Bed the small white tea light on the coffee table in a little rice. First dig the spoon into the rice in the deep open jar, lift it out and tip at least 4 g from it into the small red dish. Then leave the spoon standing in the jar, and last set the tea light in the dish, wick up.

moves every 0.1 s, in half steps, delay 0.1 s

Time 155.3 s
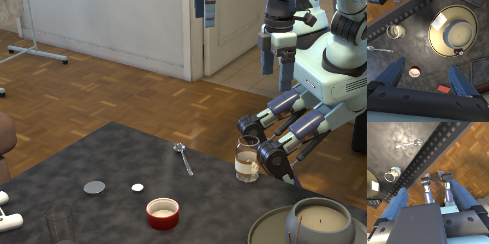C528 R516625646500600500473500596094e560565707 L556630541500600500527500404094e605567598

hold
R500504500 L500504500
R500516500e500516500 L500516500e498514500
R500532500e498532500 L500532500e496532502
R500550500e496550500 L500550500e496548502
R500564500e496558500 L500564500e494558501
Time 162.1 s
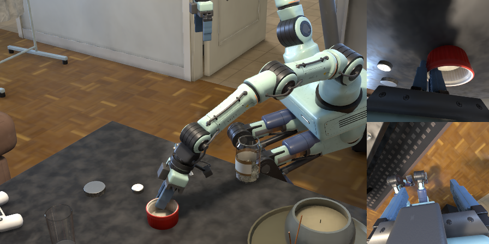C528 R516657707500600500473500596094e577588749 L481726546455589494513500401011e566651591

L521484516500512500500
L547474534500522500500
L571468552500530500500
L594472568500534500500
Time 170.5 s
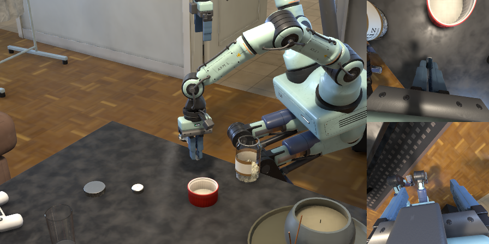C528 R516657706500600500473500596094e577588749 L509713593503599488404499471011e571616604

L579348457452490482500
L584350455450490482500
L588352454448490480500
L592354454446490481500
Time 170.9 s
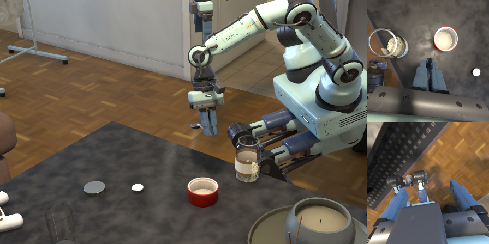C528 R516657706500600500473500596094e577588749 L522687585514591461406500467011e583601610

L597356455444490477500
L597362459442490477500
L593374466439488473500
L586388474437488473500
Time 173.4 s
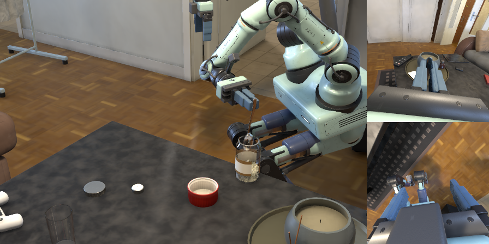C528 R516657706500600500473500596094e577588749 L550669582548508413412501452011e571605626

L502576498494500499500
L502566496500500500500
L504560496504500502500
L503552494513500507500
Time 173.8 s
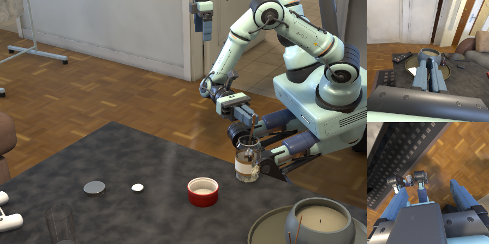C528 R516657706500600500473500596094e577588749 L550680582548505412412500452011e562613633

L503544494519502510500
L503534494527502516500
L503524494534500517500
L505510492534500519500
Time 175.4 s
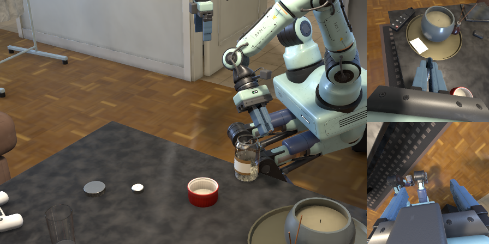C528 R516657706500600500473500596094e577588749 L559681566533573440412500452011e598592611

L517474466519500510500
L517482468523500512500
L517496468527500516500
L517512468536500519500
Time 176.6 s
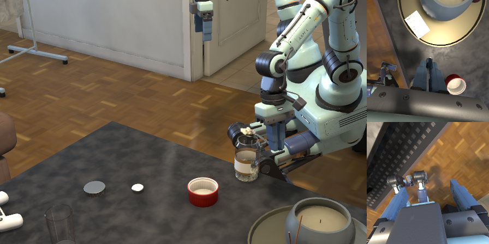C528 R516657707500600500473500596094e577588749 L560686552508599487412501452011e604593605

L440522451515500511500
L448518458511500509500
L459514469508500505500
hold
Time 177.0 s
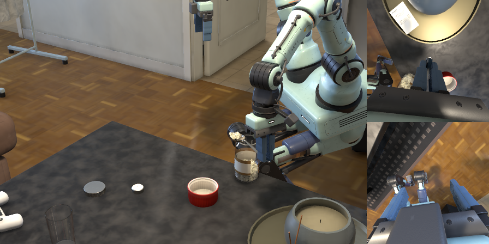C528 R516657706500600500473500596094e577588749 L553689545503600494412500452011e595599602

L487504491
hold
L498500500500500502500
hold
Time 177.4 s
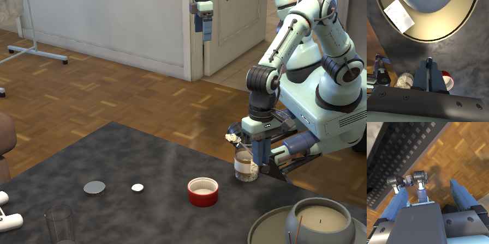C528 R516657707500600500473500596094e577588749 L550690543502600495412500452011e591602601

hold
L491500493500500500500
L478502482
L459512467500500498500
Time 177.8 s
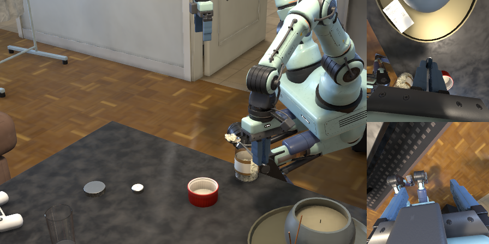C528 R516657707500600500473500596094e577588749 L550690543502600495412499452011e591602601

L444526455498500498500
L431548446496500498500
L427568442494498499500
L431586446494498497500
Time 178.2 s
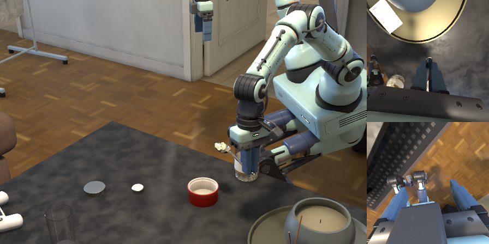C528 R516657707500600500473500596094e577588749 L541694536503600494413500452011e583610597

L440594451492498497500
L451580462485500493500
L461556471479500490500
L473518484469500485500
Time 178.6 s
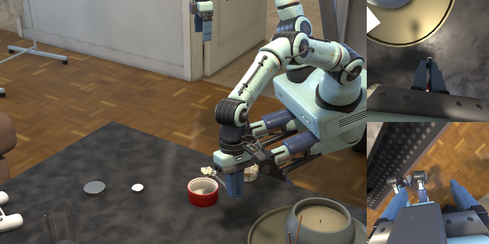C528 R516657706500600500473500596094e577588749 L532707529506599489413500451011e573627592

L482488496462500479500
L486464505456500476500
L489450513451500472500
L488446521449500472500
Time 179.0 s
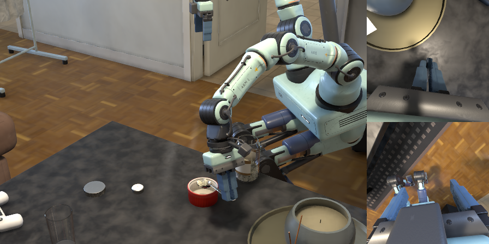C528 R516657706500600500473500596094e577588749 L529705528519592466413500451011e566629601

L486444525449500472500
L482446530449500472500
L481448532449500470500
L477450536449500470500
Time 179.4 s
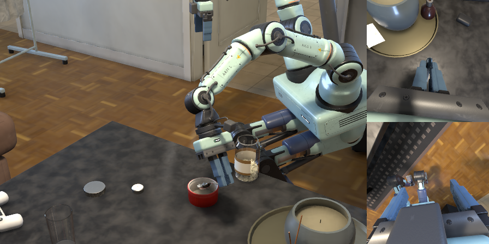C528 R516657706500600500473500596094e577588749 L527698531531578446413500451011e560627611

L475454540449500470500e455540588
L472456547449500472500e456552592
L470460551449500472500e459562588
L469464557449500472500e464566575
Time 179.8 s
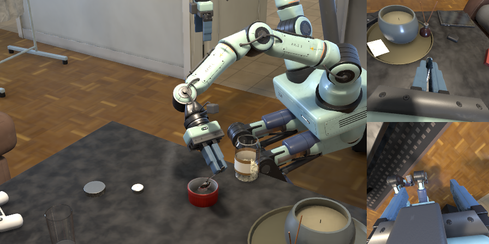C528 R516657707500600500473500596094e577588749 L523690539542552425413500451011e552635628

L467468561449500472500e468576569
Re502498500 L463472563449500470500e473584559
L464478565449500470500
L463486563451500472500
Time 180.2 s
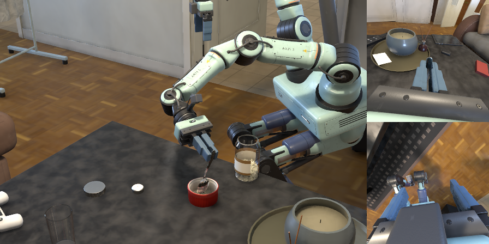C528 R516657706500600500473500596094e577588749 L518686547548526416413501451011e548643636

L467492557456500476500
L474496546464500481500
L483500534475500486500
L490500521
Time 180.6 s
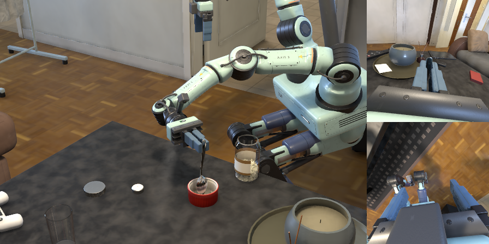C528 R516657707500600500473500596094e577588749 L513684556549500413413500451011e546658641

hold
hold
hold
hold
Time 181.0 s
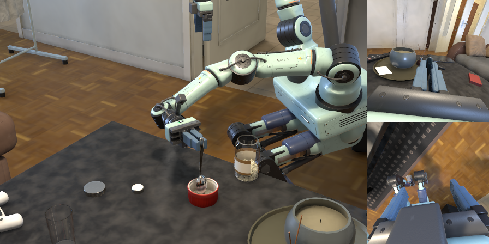C528 R516657707500600500473500596094e577588749 L512684558549495413413500451011e546662641

hold
L502484502
L504466504
L511434509
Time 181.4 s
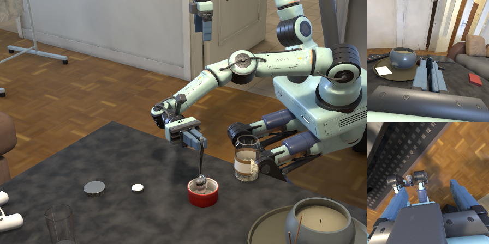C528 R516657706500600500473500596094e577588749 L512683558549495413413501451011e546660642

L519406514502500502500
L536384523504500502500
L551372532506500503500
L570376544508500505500
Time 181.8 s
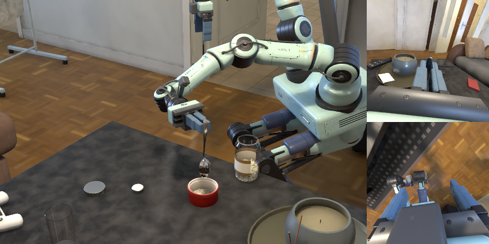C528 R516657706500600500473500596094e577588749 L515669560549496413413500451011e546650647

L585386553511500507500e564358585
L602404563515500507500e580362589
L612422569515500509500
L619454572517500509500
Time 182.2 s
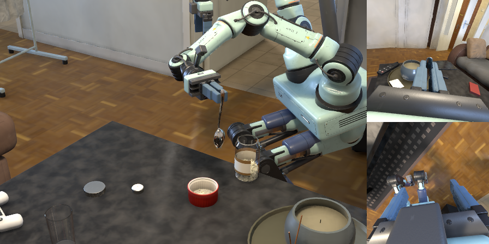C528 R516657706500600500473500596094e577588749 L528651568548503412412500452011e555627660

L617486570517500509500
L600524562515500507500
L577554550
L547578536502500502500
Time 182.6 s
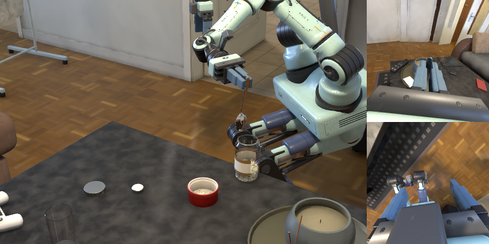C528 R516657707500600500473500596094e577588749 L545649579547513413412500453011e570610671

L522592524496500498500
L508598517492500495500
L501598510490498495500
L501592506490498495500e453582518
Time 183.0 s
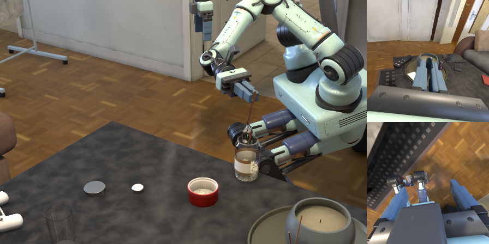C528 R516657707500600500473500596094e577588749 L549663583547510412412500453011e569615676

L500584502492500495500
L500566500494500495500
L500548498496500496500
L500528498
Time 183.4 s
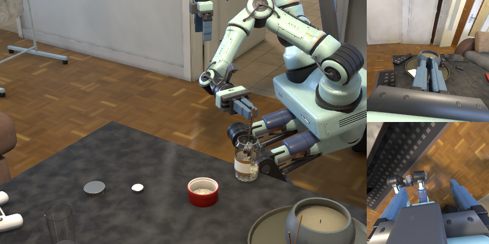C528 R516657706500600500473500596094e577588749 L549675584548505412412501452011e563627679

hold
hold
hold
hold
L500504500
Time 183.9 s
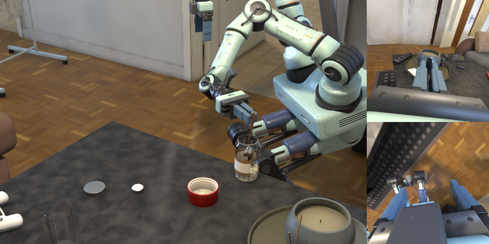C528 R516657706500600500473500596094e577588749 L549678583548504412412501452011e561630679

L500510500
L502522498
L502532498502500502500
L502540496506500503500
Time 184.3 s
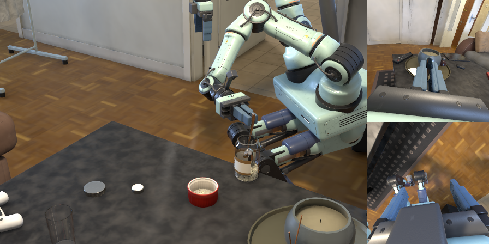C528 R516657707500600500473500596094e577588749 L550680583548504412412500452011e560631679

L502542496513500507500
L503540494521500512500
L503534494529500516500
L503522494534500517500
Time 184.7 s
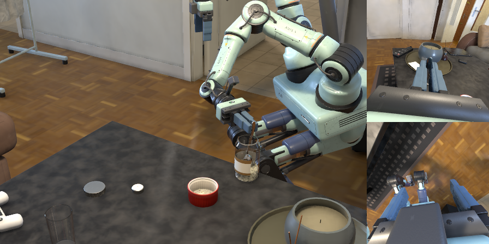C528 R516657707500600500473500596094e577588749 L550687582548515413412500452011e560629676

L503510494534502519500
L505496490530502518500
L507486485525500516500
L510480481525500514500
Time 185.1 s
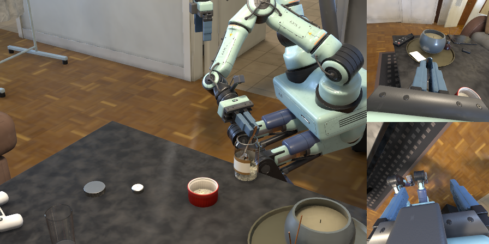C528 R516657707500600500473500596094e577588749 L551688581545531416412500453011e562621671

L514476475525500512500
L518472470527500514500
L519472464532500517500e549426436
L522478458536500519500e558422423
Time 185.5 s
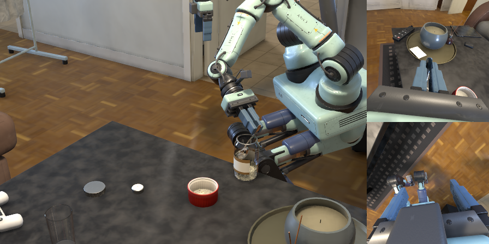C528 R516657707500600500473500596094e577588749 L553684577542546422412500452011e568610664

L524484454538500521500e564422408
L526490454540500521500e569428396
L526494454538500521500
L524490458532500519500
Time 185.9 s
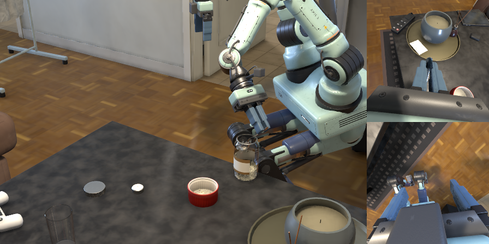C528 R516657706500600500473500596094e577588749 L556681570536565434412500452011e577597651

L523484462525500514500
L519478466521500510500
L517478468519500510500
L516490471523500514500
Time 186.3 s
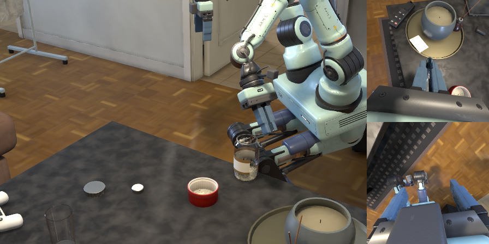C528 R516657707500600500473500596094e577588749 L560678564530578445412500452011e590589635

L517504468530500518500
L518520470536500519500
L516528473540500521500
L512532477542500522500
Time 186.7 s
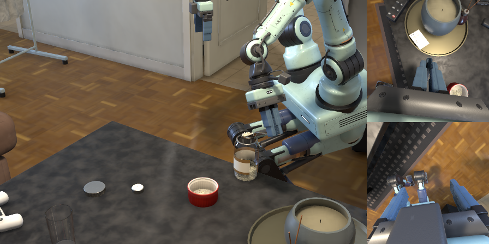C528 R516657706500600500473500596094e577588749 L562679560523588458412500452011e598587625

L508532479542500522500
L496530476540500523500
L481526471536500519500
L466524461530500518500
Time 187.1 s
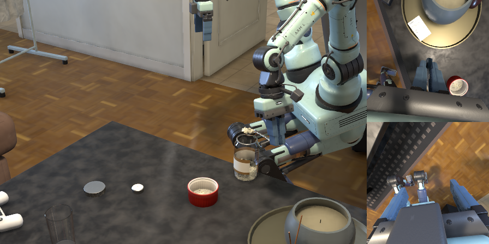C528 R516657707500600500473500596094e577588749 L563684556512597478412500453011e608590609

L452524454523498514500
L446524451517498511500
L444524451515498507500
L452520460510500505500
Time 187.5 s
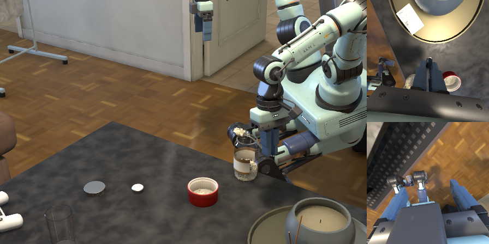C528 R516657706500600500473500596094e577588749 L556687549504600491412499452011e617602588

L463514471508500503500
L479508484
L489504491502500502500
hold
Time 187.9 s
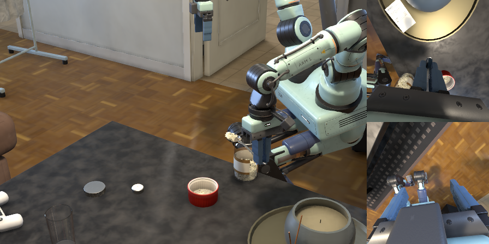C528 R516657706500600500473500596094e577588749 L551690544503600495412500452011e614612580

hold
hold
hold
L506496505500496500500
L515492515500492500500
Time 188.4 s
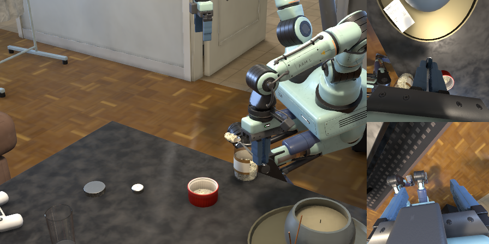C528 R516657706500600500473500596094e577588749 L550690544502600495412500452011e614612579

L530484527498484498500e513452539
L546476540496478498500
L557470553496470496500
L566468563496466496500
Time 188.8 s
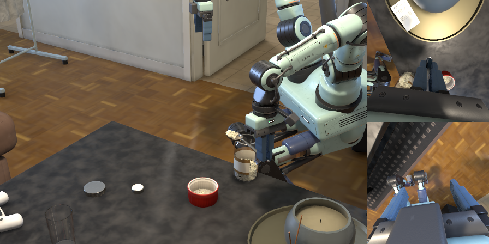C528 R516657706500600500473500596094e577588749 L555687548503600494417499444011e616603587

L562470565497466494500
L553476558497468492500e410418670
L527486530497476494500e412456620
L498490500496484496500e439490558
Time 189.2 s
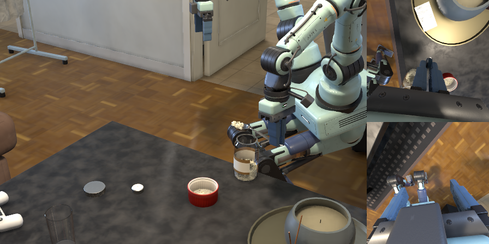C528 R516657707500600500473500596094e577588749 L564682557506600493427500432011e611591605

L480496478e459508512
L471504468498500500500e450518498
L467510465500504500500e440524499
L467512463500506500500
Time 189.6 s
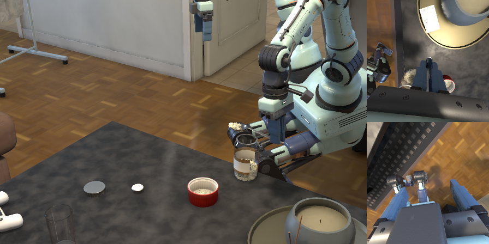C528 R516657707500600500473500596094e577588749 L562681556508599492431500428011e601591612

L469514463500506500500
L458524453500510500500
L442540437500514502500
L429562426500520502500
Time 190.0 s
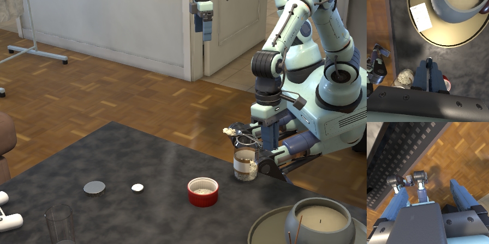C528 R516657707500600500473500596094e577588749 L556684549508599491428500431011e587598611

L425582420502522502500
L425596424502524502500
L428604430500526502500
L434598437498524500500
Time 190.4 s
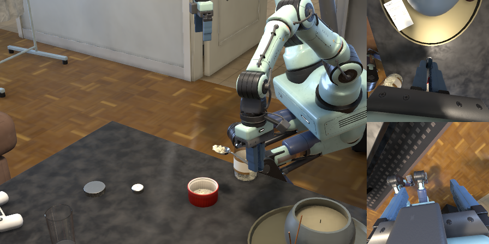C528 R516657707500600500473500596094e577588749 L546694538507599491421500438011e576610605

L443582447492522497500
L456552460483516491500
L470518473473512484500
L479484486462506479500e458510552
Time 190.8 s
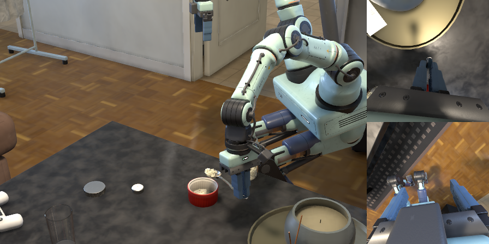C528 R516657706500600500473500596094e577588749 L536708530508599488414500448011e569627598

L486460499456504474500e455494578
L487446509449502472500
L487440517447500470500
L486440525447500470500
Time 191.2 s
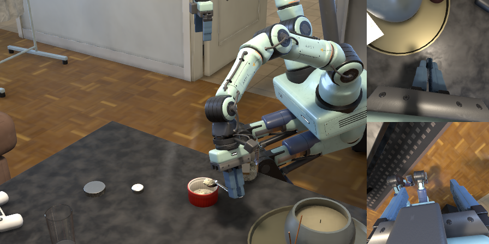C528 R516657706500600500473500596094e577588749 L534705528519592466413500451011e562628607

L482440530447500470500
L479442536447500470500
L475444540447500470500
L474448546447500470500
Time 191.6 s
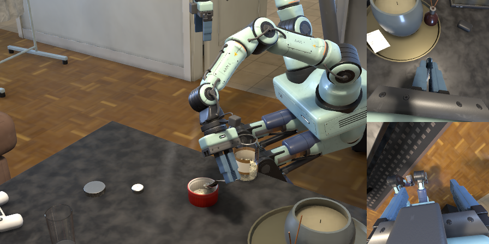C528 R516657706500600500473500596094e577588749 L531696532533575442413501451011e555629623

L470452551447500470500e465572601
L469458557447500470500
L463464561447500470500
L462472566447500470500
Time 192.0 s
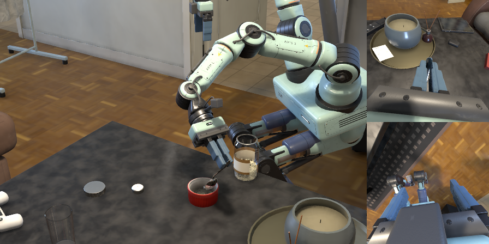C528 R516657707500600500473500596094e577588749 L526687541544546423413501451011e548642642

L462478568447500470500
L462486568449500472500
L463492563452500474500
L469498555460500477500
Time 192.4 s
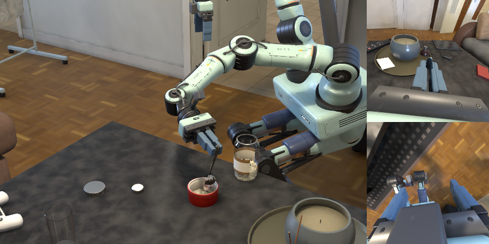C528 R516657707500600500473500596094e577588749 L521684550549519415413500451011e546654649

L478500542468500483500
L486502527481500488500
hold
L497500506
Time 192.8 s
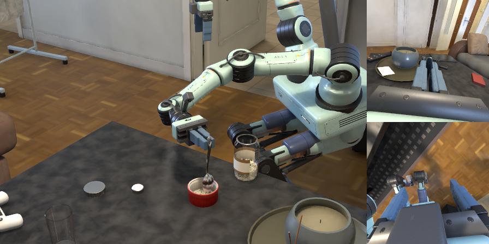C528 R516657707500600500473500596094e577588749 L517684558549497413413500451011e546665651

L498500502498500500500
hold
hold
hold
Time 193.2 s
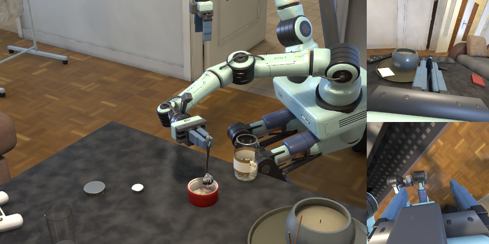C528 R516657707500600500473500596094e577588749 L516684558549495413413500451011e546666651

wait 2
L502486502
L504468504
L509438507
L515412513502500500500e505444540
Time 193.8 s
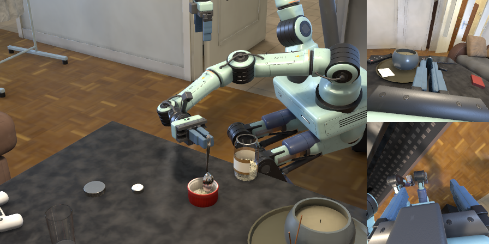C528 R516657706500600500473500596094e577588749 L517682559549495413413500451011e546665652

L528388522504500502500
L541376531506500503500
L558376543508500505500
L573384552510500505500
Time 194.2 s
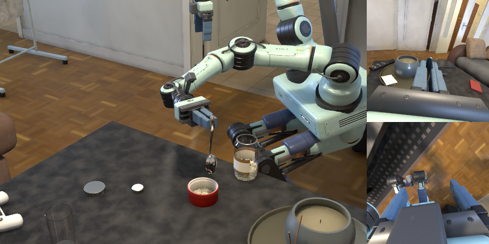C528 R516657706500600500473500596094e577588749 L520667561549497413413500451011e548654660

L588402565513502507500e561396601
L599420572515502509500e573402602
L605452573517502509500e579416598
L603484571519500510500e582430589
